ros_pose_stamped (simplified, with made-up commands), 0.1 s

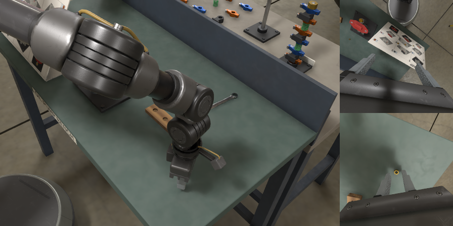R 207 -724 32, 0 0 -100, -98 -21 0, 30. L 457 -8 447, 0 0 -100, 0 100 0, 110. Base. Camera -260 -934 803, 61 34 -72, 50 -86 2
right_pose: {position: {x: 0.2066, y: -0.7238, z: 0.0321}, orientation: {x: -0.776, y: 0.630, z: 0.001, w: 0.001}}
right_gripper: {position: 0.0302}
left_pose: {position: {x: 0.4571, y: -0.0083, z: 0.4469}, orientation: {x: 0.000, y: -1.000, z: 0.000, w: 0.000}}
left_gripper: {position: 0.1100}
base: {forward: 0.0000, left: 0.0000, turn_left: 0.000}

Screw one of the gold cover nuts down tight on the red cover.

right_pose: {position: {x: 0.2062, y: -0.7233, z: 0.0178}, orientation: {x: -0.770, y: 0.638, z: 0.001, w: 0.001}}
left_pose: {position: {x: 0.4572, y: -0.0082, z: 0.4468}, orientation: {x: 0.000, y: -1.000, z: 0.000, w: 0.000}}
base: {forward: -0.0001, left: 0.0000, turn_left: 0.000}
